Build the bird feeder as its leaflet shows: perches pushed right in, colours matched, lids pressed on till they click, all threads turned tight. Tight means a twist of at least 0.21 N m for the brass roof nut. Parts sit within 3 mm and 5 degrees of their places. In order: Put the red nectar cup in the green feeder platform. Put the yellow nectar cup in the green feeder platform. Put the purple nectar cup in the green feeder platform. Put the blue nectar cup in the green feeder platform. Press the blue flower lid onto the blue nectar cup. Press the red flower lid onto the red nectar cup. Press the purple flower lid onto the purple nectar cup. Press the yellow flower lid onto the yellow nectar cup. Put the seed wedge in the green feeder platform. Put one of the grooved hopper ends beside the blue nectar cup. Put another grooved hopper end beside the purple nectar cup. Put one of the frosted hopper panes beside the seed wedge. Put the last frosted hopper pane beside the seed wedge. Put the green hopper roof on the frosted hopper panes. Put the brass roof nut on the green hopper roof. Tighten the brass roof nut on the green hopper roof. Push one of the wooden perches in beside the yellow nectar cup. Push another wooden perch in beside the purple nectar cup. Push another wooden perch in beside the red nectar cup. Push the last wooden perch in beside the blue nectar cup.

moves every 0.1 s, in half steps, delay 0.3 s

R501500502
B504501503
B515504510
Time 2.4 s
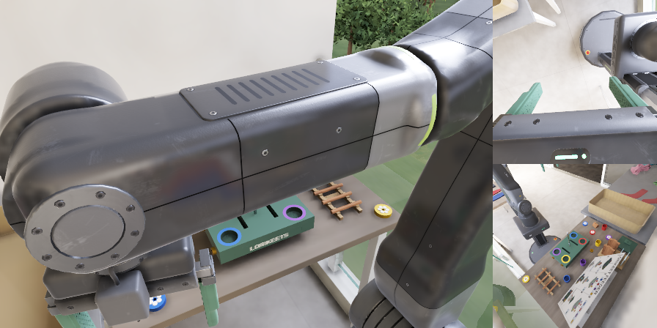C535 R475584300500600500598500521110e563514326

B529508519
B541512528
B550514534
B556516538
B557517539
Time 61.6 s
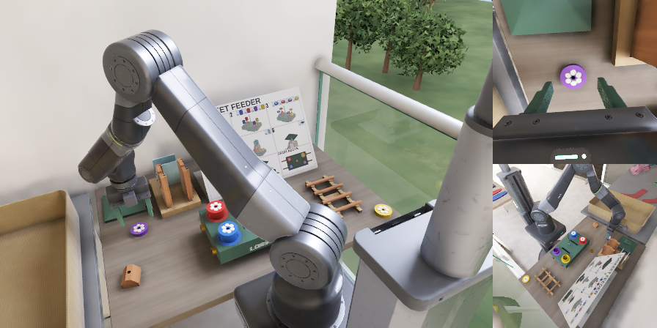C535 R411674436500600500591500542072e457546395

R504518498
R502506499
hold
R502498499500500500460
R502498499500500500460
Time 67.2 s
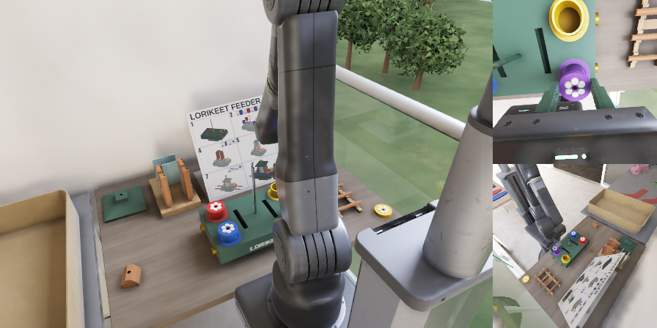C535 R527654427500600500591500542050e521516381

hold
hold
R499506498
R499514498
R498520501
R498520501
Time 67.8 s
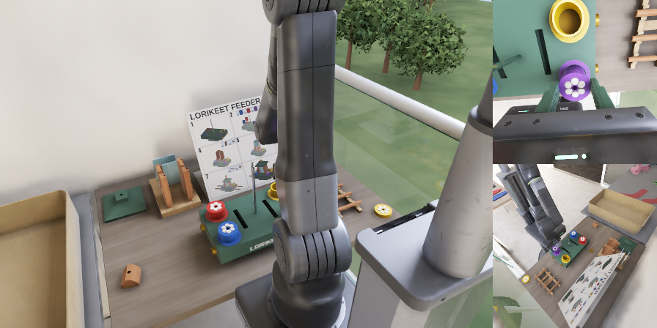C535 R527654428500600500591500542050e521516382

R499520498
R501522497
hold
R500510500
hold
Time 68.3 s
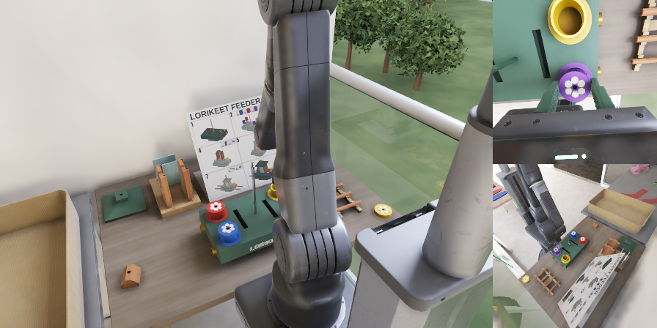C535 R526659428500600500591500542050e519517388

hold
R500504500500500500514
R499500498
hold
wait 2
R500498500
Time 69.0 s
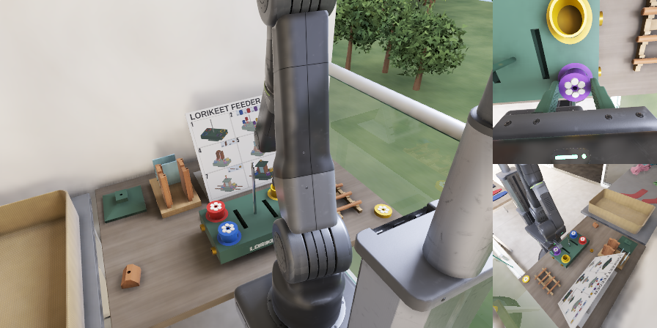C535 R526660428500600500591500542050e519518388

R500498500
hold
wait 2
R500484500
R506466499500500500508
R533456505
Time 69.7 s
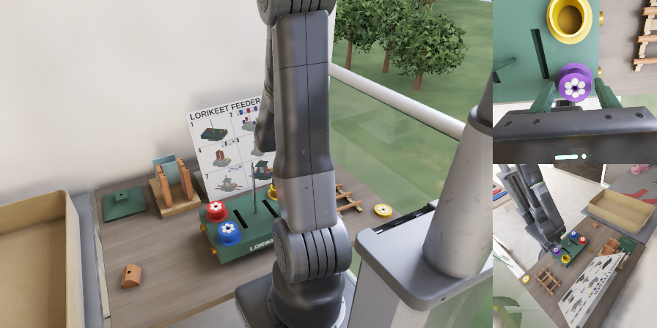C535 R526660428500600500591500542064e519518388

R564458516
R586470521
R595486522
R597508523
R596526524
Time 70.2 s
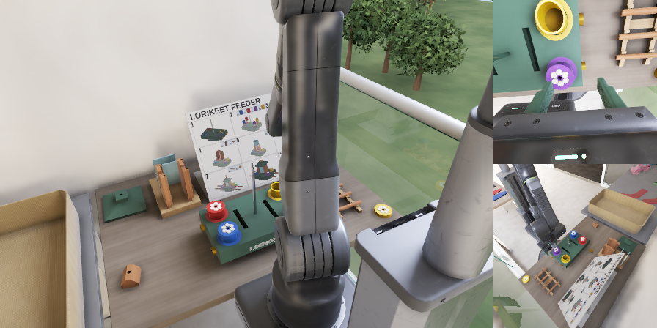C535 R536651430499600500591500542072e523515380

R596538524
R595542522
R595544522
R595546522
R595546522
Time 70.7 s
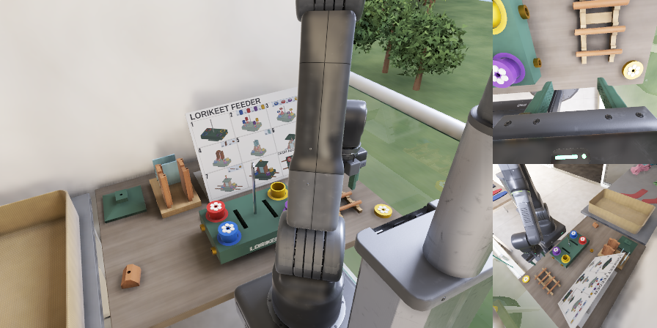C535 R561655436499600500591501542072e533519392

R593544523
R588542521
R577538516
R553526512
R532514508
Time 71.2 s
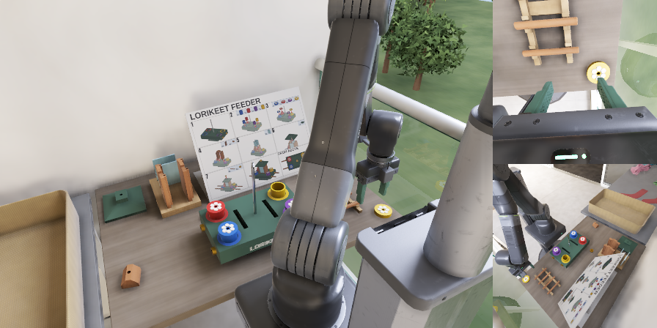C535 R584666442499600500591501542072e550528409

R514506503
hold
hold
hold
hold
